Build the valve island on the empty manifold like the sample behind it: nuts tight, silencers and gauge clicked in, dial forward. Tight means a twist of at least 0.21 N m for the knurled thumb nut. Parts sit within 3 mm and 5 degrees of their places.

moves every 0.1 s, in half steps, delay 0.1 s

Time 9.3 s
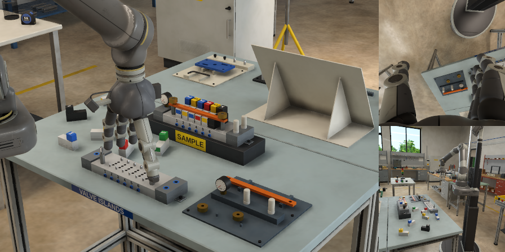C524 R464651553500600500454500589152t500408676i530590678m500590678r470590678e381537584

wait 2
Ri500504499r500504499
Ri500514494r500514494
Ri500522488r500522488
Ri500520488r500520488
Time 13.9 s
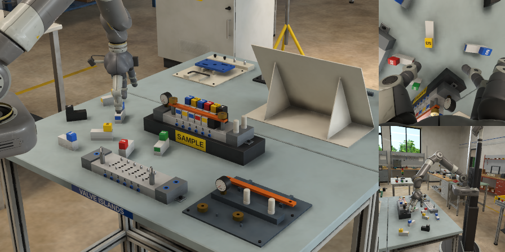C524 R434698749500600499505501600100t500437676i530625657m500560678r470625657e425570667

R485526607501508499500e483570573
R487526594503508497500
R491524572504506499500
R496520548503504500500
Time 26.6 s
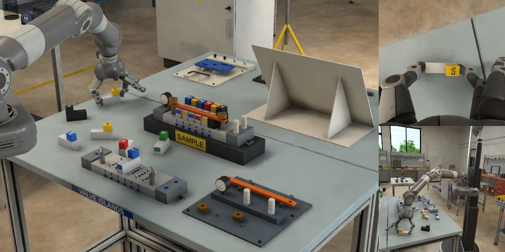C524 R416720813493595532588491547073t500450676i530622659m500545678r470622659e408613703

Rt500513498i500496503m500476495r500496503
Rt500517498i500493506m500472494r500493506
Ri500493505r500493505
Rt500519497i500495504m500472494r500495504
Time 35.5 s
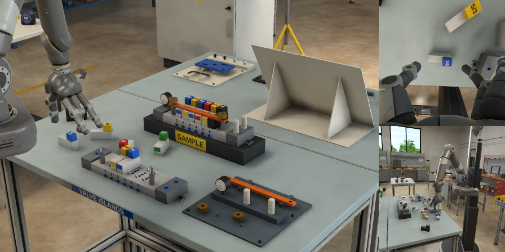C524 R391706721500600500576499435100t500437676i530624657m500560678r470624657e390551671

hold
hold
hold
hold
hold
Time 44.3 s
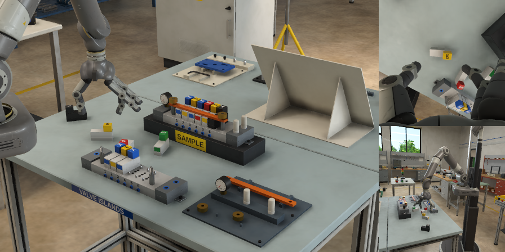C524 R418701734500600499600500496100t500437676i530625657m500560678r470625657e405556669

R498532504e512520516
R501518499e513510505
R501508499e506504500
hold
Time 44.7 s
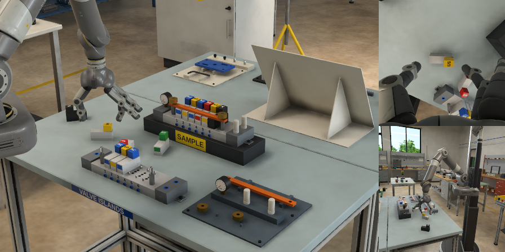C524 R417707736500600500600500494100t500437676i530625657m500560678r470625657e407561674

hold
hold
hold
R499522499t500509500m500491500
R497542500t500512500m500488500
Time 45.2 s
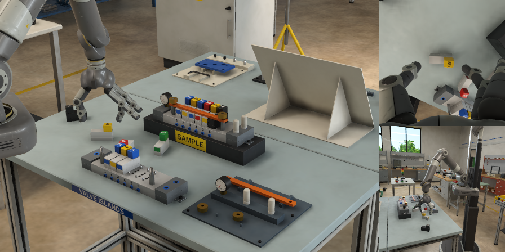C524 R417707736500600500600500494100t500437676i530625657m500560678r470625657e407561674

R499552501501500501500t500511500m500488500
R500548500t500507500m500488500
R500536497t500505500m500495500
R500520500500500500500t500508500m500495500
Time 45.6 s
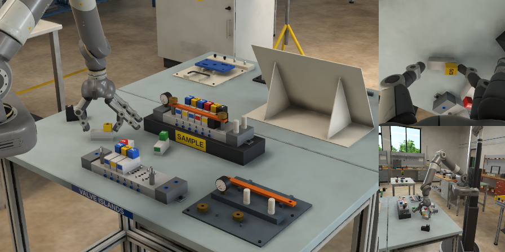C524 R417717736500600500600500494076t500448676i530625657m500547678r470625657e409567679

R500508500t500501500
Rt500506499i500496503m500487498r500496503
Rt500512498i500493506m500476495r500493506
Rt500516498i500493506m500473494r500493506
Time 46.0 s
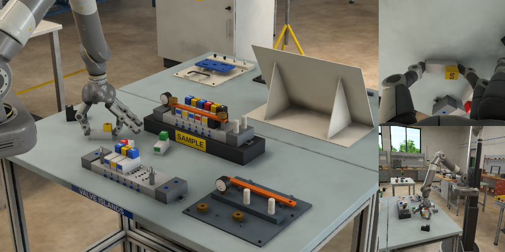C524 R417720736500600500600500494071t500450676i530624657m500545678r470624657e409569681

Rt500520497i500492506m500472494r500492506
Ri500492506r500492506
Ri500492506r500492506
Ri500492505r500492505
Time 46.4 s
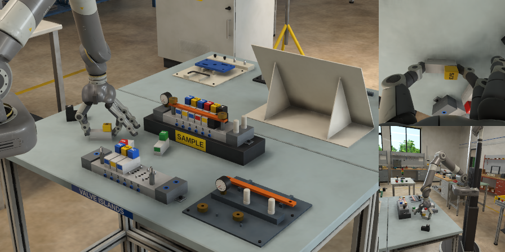C524 R417720736500600500600500494068t500451676i530614665m500542678r470614665e409569680

Ri500492505m500472493r500492505
Ri500493504r500493504
R500498500i500493504r500492504
R500488500
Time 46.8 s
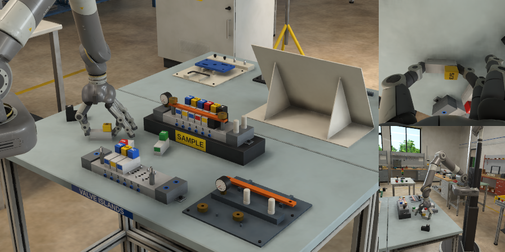C524 R417720736500600500600500494068t500451676i530605671m500542678r470605671e409569681

R500474500i500495503r500494503
R500454500i500496502r500494502
R501432499
R503408492500496500500
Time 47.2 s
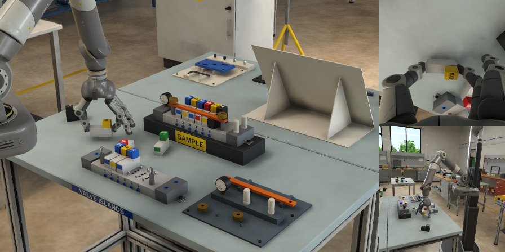C524 R417715736500600500600500494068t500451676i530599675m500542678r470597675e408566678

R511396479500492500500
R526410448500482500500
R541434421499474501500i500499500
R551466403499468501500
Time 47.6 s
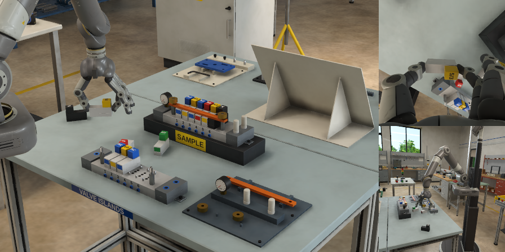C524 R420695730500600501600500501068t500451676i530597676m500542678r470594676e405553664

R554488394499464501500
R554498394499464501500i500498500e523482431
R554500394499464501500e522486433
R556500393497464500500e515488434
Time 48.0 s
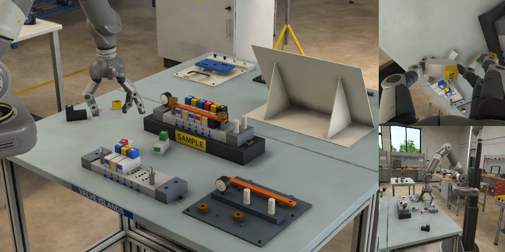C524 R430690711500600501597500524068t500451676i530596676m500542678r470594676e408546648

R554500394499464499500e511488435
R554500394500464500500e509490437
R554500394500464500500e509492439
R554504394499464499500e510498441
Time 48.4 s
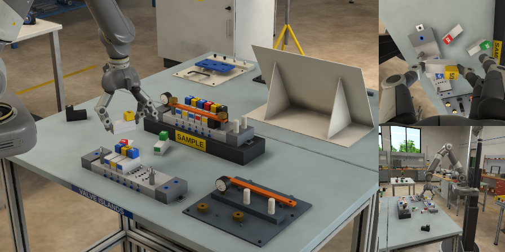C524 R443690685500600501585500553068t500451676i530594676m500542678r470594676e411543633

R550514398497464500500e519506447
R544540415499470501500
R533562436500478500500
R518566464499488499500
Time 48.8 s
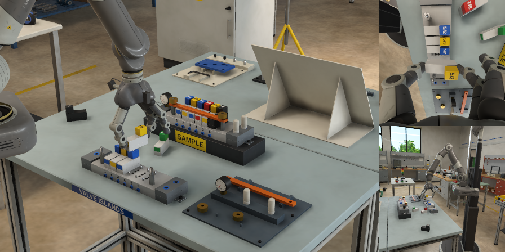C524 R453693665500600500570500571068t500451676i530594676m500542678r470594676e416545621

R506554486
R500536500
R500522503
R500510500
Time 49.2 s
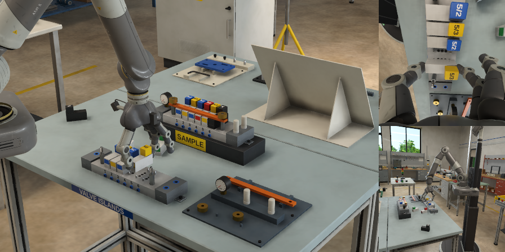C524 R457707658500600500564500576068t500451676i530594676m500542678r470594676e425551622

hold
hold
hold
hold
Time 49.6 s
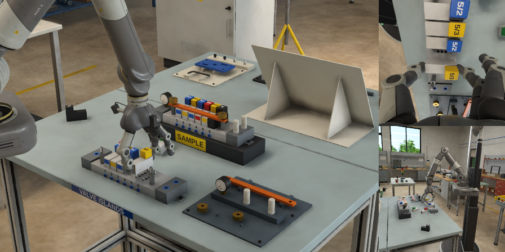C524 R457708658500600500565500576068t500451676i530594676m500542678r470594676e426552623

R500502500
R501506501500502500500
R503510500
R501510499
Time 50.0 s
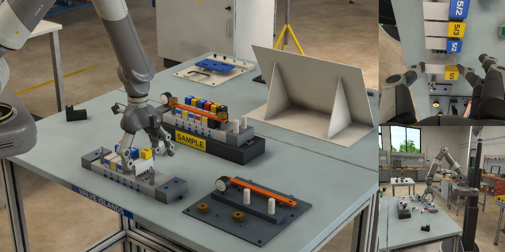C524 R457709658500600500565500576068t500451676i530594676m500542678r470594676e426552624

R500510500
R499510501
R500510500
R500510500
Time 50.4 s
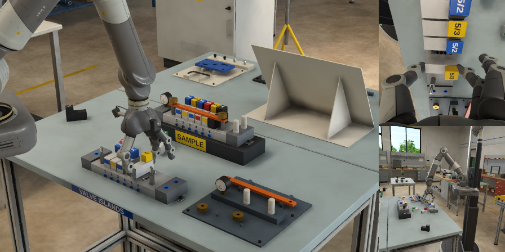C524 R457711658500600500565500576068t500451676i530594676m500542678r470594676e428554625

R500510500
hold
hold
hold
R500504500t500510499m500486498
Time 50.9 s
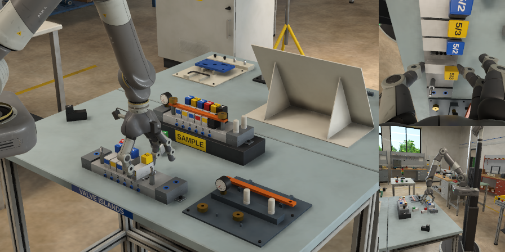C524 R457713658500600500565500576068t500451676i530594676m500542677r470594676e429555626

Rt500499500m500499500
R500502500t500498500m500501500
R500496500t500497500m500502500
R499486499t500497501m500503500
R499474499t500490501i500509496m500511500r500509496
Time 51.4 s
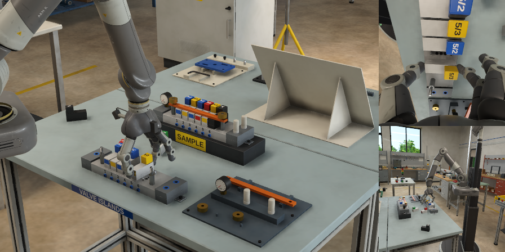C524 R457712658500600500565500576073t500448676i530594676m500544677r470594676e429555626

R496456504500498500500t500486500i500519490m500517500r500519490
R492444515500492500500i500518490m500514501
R477446540500476500500i500516490r500519488
R462456565500460500500t500498499i500513491m500502500r500513491
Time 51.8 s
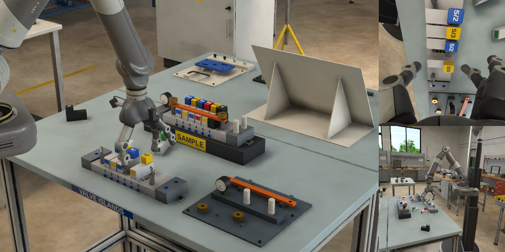C524 R456702661501600500561500579101t500436676i530611667m500560678r470611667e422549623

R453474582499452501500t500502500i500511492r500510492
R449492589499448501500i500507494
R449500592501446501500t500503500r500502498
R449500592501446501500r500504496e513516534
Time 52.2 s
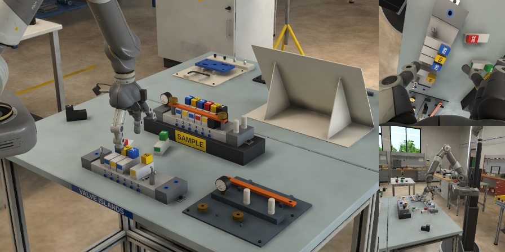C524 R445698679500600499528500596101t500436676i530623659m500560678r470621660e418547628

R448500590500446500500i500503497e516518537
R449500589500446500500i500504496e513518543
R448500590501446501500r500503497
R448500590501446501500
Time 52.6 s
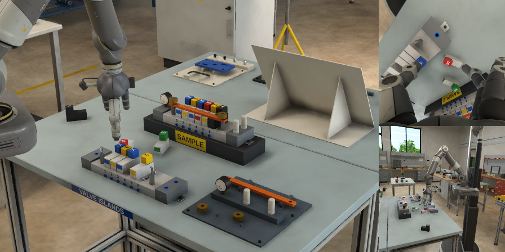C524 R434698699500600499486501599100t500437676i530622660m500560678r470621660e421551637

R449500592501446501500
R450500590500446500500i500505496
R448500590501446499500r500503497
R448500590503446500500i500503497
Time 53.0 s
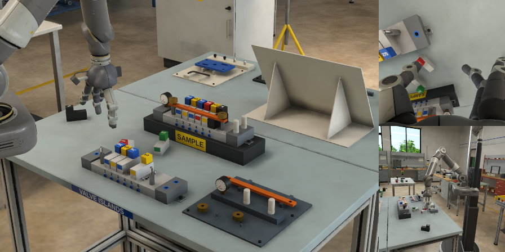C524 R424698716500600499452501588100t500437676i530622659m500560678r470620661e423557649

R448500590501446501500
R449500589500446500500r500503497
R449500589501446499500
R448498590503446500500r500503497e495544559
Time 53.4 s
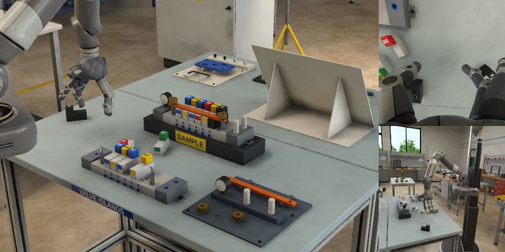C524 R411698739500600499417501556100t500437676i530625656m500560678r470619662e423564662

R449498592501446501500r500503497e492546559
R450500590500446500500r500503497e484546562
R448502590501446499500
R448504587503448500500r500505496
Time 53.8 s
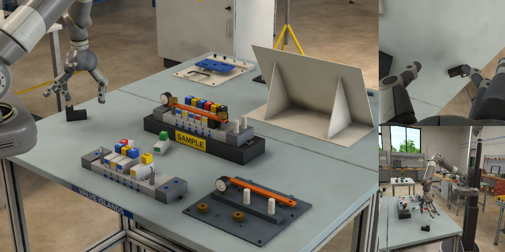C524 R399698759500600499401500517100t500437676i530625656m500560678r470616664e420575676

R453512582503450500500
R459522574501456499500
R470532550501470499500r500505496
R484538526503484500500r500504496
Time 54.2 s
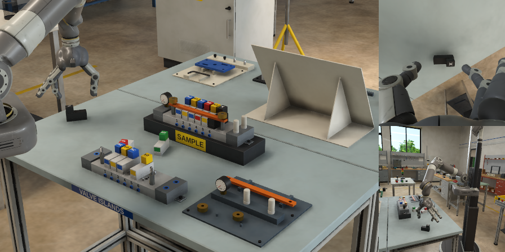C524 R389701776500600499402500482100t500437676i530625656m500560678r470621661e413586690

R497530508
R501520501r500504496
R500510500500500500500
hold
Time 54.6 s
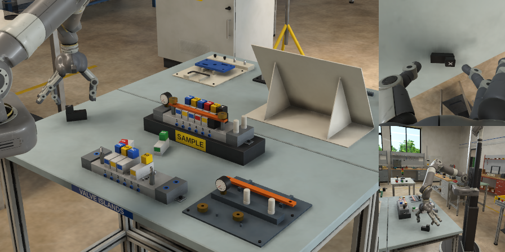C524 R388707778500600500403500478100t500437676i530625656m500560678r470620661e412591694

hold
hold
hold
hold
R499520499t500508500m500491500r500503497
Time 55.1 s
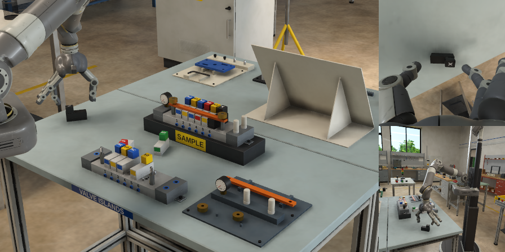C524 R388707778500600500403500477100t500437676i530625656m500560678r470621660e412592694

R499540499t500512500m500488500
R499550499500498500500m500488500e507534510
R499548501t500507500m500488500r500504496
R500536500t500504500m500495500
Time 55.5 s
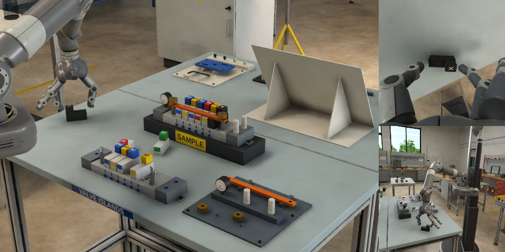C524 R388714778500600499403500477081t500446676i530625656m500550678r470620661e412596696

R499520499503500500500t500508500m500495500
Rt500500499i500499501m500499500
R501502499t500506499i500496503m500489498r500503498
Rt500511499i500493506m500478496r500499501
